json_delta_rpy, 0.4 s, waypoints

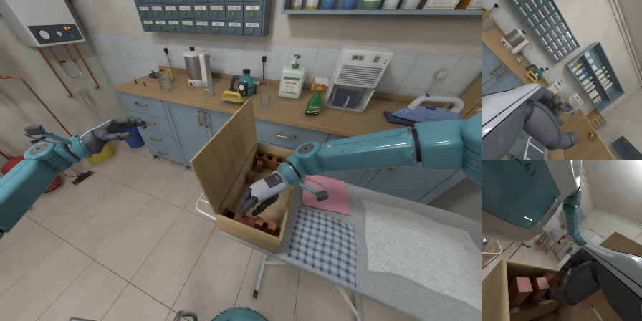R 369 6 985, -23 38 -90, -43 79 44, 14, tips 15 27 124, 15 68 125, 6 44 74. L 509 356 1147, -3 -99 13, -100 3 0, 47, tips 15 -16 124, 21 -78 126, 4 -78 125. Base. Head 6 43. Camera 141 8 1397, 73 7 -68, 10 -99 0

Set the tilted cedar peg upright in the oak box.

{"right": {"position": {"x": -1.8, "y": 3.5, "z": -19.2}, "thumb": {"thumb_x": 0.1, "thumb_y": -0.2, "thumb_z": 0.0}, "index": {"index_x": -0.1, "index_y": 0.2, "index_z": 0.0}, "middle": {"middle_x": 0.0, "middle_y": 0.1, "middle_z": 0.0}}, "left": {"position": {"x": 0.0, "y": 0.1, "z": 0.3}, "grip": 0.50, "thumb": {"thumb_x": 0.1, "thumb_y": 0.3, "thumb_z": 0.0}, "index": {"index_x": 0.0, "index_y": -0.6, "index_z": -0.5}, "middle": {"middle_x": 0.0, "middle_y": 0.1, "middle_z": 0.0}}, "base": {"forward": -0.1, "left": -0.2, "turn_left": 0.0}}
